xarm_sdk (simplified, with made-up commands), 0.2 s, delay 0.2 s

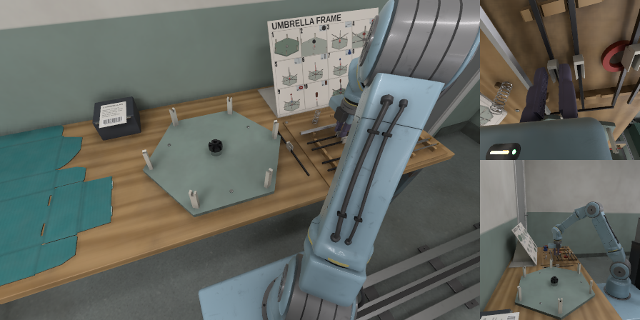R 420 -315 788, 0 -1 -100, -100 0 0, 16. Base. Camera 14 159 1267, 63 -22 -75, -33 -95 0
arm.set_servo_cartesian([420.1, -315.4, 788.3, 179.9, -0.4, -90.2])
arm.set_gripper_position(187)
base.move(0.0, 0.0, 0.0)

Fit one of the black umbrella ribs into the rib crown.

arm.set_servo_cartesian([421.8, -314.9, 782.1, 179.9, -0.5, -90.2])
arm.set_gripper_position(180)
base.move(0.0, -0.2, 0.0)
